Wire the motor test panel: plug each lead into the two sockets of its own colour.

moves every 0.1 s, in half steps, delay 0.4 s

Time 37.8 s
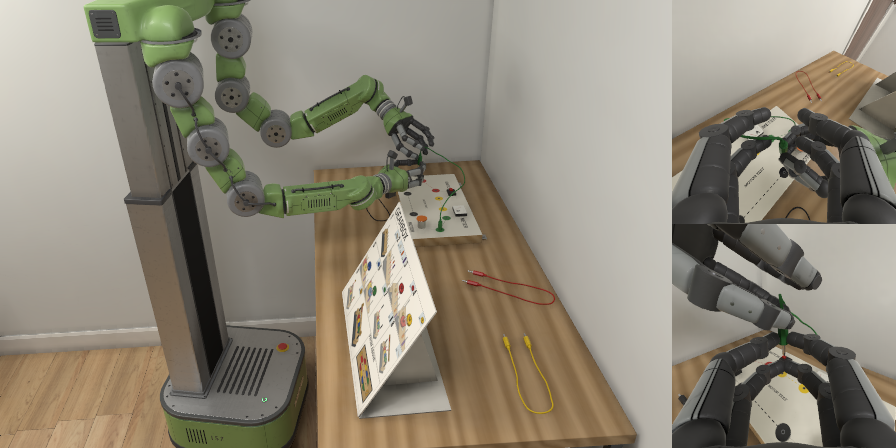C531 R552697659571509570570499429006t518489646i518511646m482505645r482494645e433680600 L556681661559552439432492427029t518522647i518477646m482478646r482522646e446674693

Lt500495500i500504500m500505500r500496500
Lt500495500i500504500m500505500r500496500
Lt500495500i500504500m500505500r500496500
Lt500496500i500504500m500505500r500496500
Li500504500m500504500r500496500
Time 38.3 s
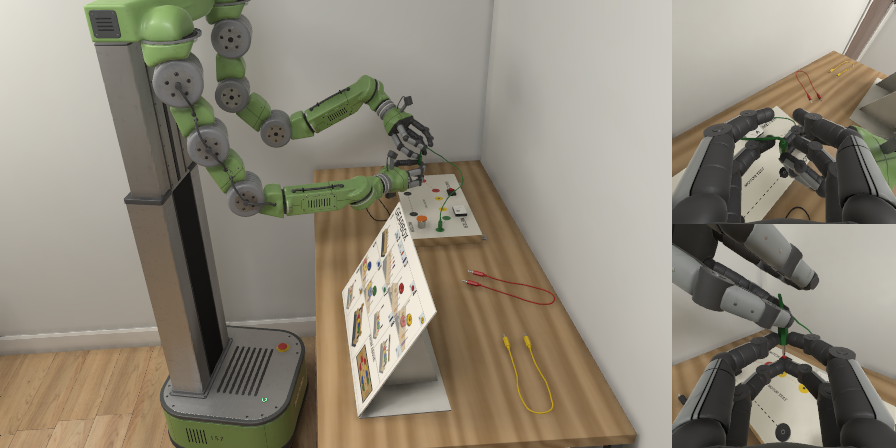C531 R553697659571509570570499429006t518489646i518511646m482505645r482494645e433680600 L556681661559552439432492427018t518516647i518482646m482483646r482518646e446674694

Li500504500r500496500
Lt500496498i500504498m500505498r500496498
Lt500490495i500513494m500514493r500487494
Lt500485493i500520490m500522489r500480490
Lt500487493i500519490m500522488r500479489
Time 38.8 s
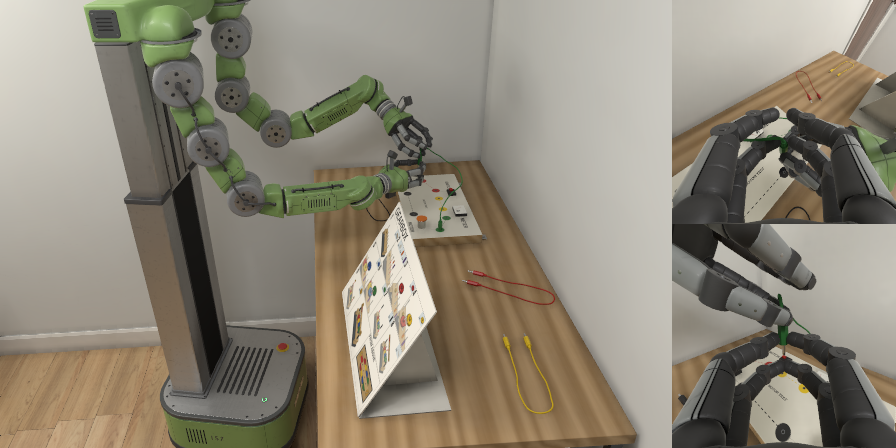C531 R552697659571509570570499429006t518489646i518511646m482505645r482494645e433680600 L556681661559552439432492427006t518510647i518488646m482489647r482512646e446674694

Lt500488494i500518491m500522488r500479489
Li500517491m500521489r500480490
Lt500489495i500515492m500520490r500481491
Lt500490495i500515493m500519490r500482491
Lt500505503i500497503m500498502r500500502
Lt500505502
hold
Lm500499500
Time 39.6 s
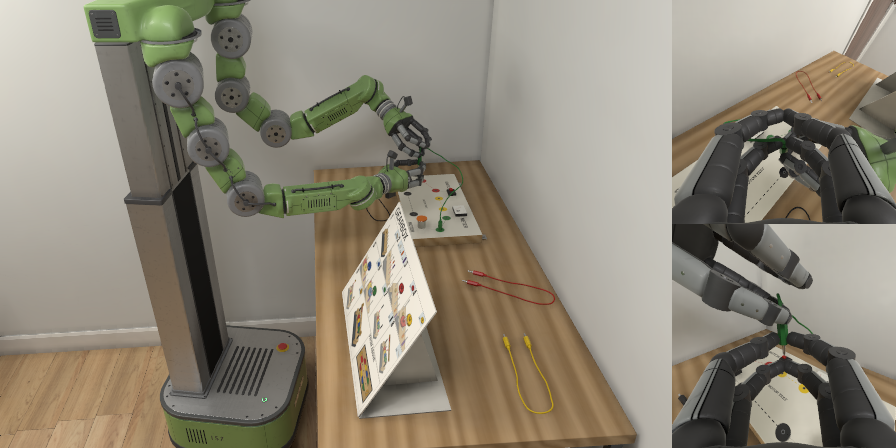C531 R552697659571509570570499429006t518488646i518511646m482505645r482494645e433680600 L556681661560552439432492427000t518504644i518494644m482492645r482509645e446674693

hold
Lm500500499
Lm500501499
hold
Lm500502500
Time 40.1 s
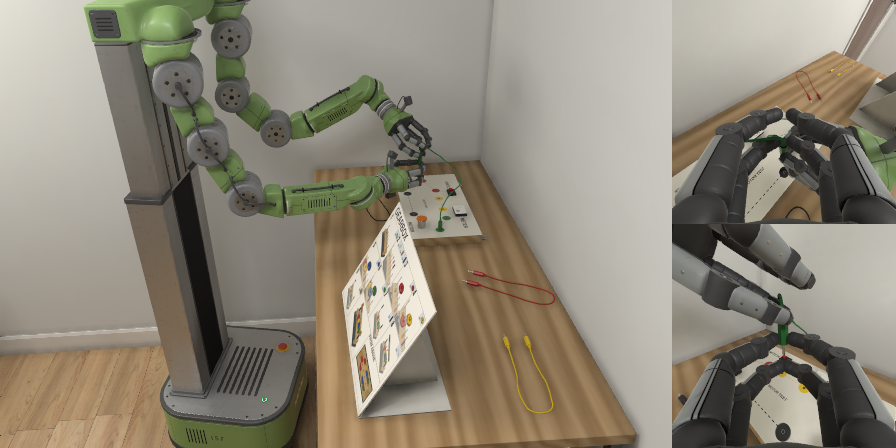C531 R552697659571509570570499429006t518489646i518511646m482505645r482494645e433680600 L556681661559552439432492427002t518509646i518491647m482489647r482510647e446674694

hold
Lr500499499
Lt500505500i500495500m500497499r500503499
Lt500506500i500494500m500495499r500506499
Lm500494499
